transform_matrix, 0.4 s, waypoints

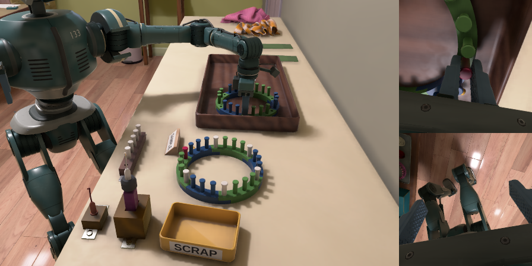R 294 -252 227, 0 0 -100, -28 -96 0, 110. L 489 442 49, 0 0 -100, 62 -79 0, 14. Base. Camera 1136 -317 554, -65 56 -52, 65 76 0
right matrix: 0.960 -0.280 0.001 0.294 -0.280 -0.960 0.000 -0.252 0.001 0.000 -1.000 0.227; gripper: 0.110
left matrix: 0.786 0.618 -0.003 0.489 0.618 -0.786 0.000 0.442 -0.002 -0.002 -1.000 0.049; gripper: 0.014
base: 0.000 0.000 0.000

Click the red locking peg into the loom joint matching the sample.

right matrix: 0.960 -0.280 0.002 0.294 -0.280 -0.960 0.000 -0.252 0.002 0.000 -1.000 0.227
left matrix: 0.786 0.618 -0.007 0.488 0.618 -0.786 0.000 0.443 -0.005 -0.004 -1.000 0.050; gripper: 0.032
